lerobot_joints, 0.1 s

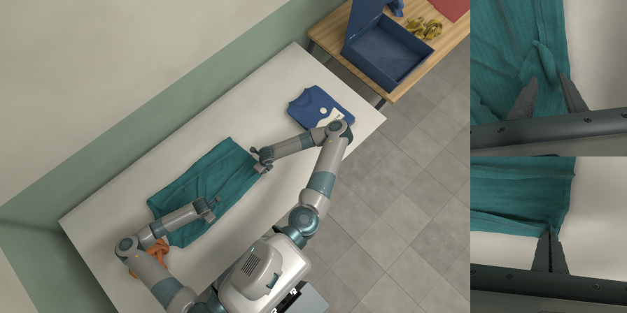R joints 80 72 -118 124 64 -62 59, 400 -405 846, 0 0 -100, 0 -100 0, 2. L joints 69 15 -101 115 65 -84 13, 419 -12 857, 0 0 -100, -100 0 0, 44. Torso joints 803. Base. Camera 131 36 2425, 26 -23 -94, -67 -74 -1
{"right_j1.pos": 80.4, "right_j2.pos": 72.2, "right_j3.pos": -118.0, "right_j4.pos": 124.4, "right_j5.pos": 64.1, "right_j6.pos": -62.1, "right_j7.pos": 59.5, "right_grip.pos": 2, "left_j1.pos": 69.4, "left_j2.pos": 15.4, "left_j3.pos": -101.0, "left_j4.pos": 115.3, "left_j5.pos": 64.6, "left_j6.pos": -84.1, "left_j7.pos": 13.3, "left_grip.pos": 34, "t1.pos": 803.1, "forward.pos": 0.0, "left.pos": 0.0, "turn_left.pos": 0.0}

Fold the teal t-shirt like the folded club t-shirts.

{"right_j1.pos": 80.4, "right_j2.pos": 72.2, "right_j3.pos": -118.0, "right_j4.pos": 124.4, "right_j5.pos": 64.1, "right_j6.pos": -62.1, "right_j7.pos": 59.5, "right_grip.pos": 0, "left_j1.pos": 67.4, "left_j2.pos": 12.0, "left_j3.pos": -101.7, "left_j4.pos": 113.0, "left_j5.pos": 62.8, "left_j6.pos": -84.0, "left_j7.pos": 14.8, "left_grip.pos": 34, "t1.pos": 803.0, "forward.pos": 0.0, "left.pos": 0.1, "turn_left.pos": 0.0}
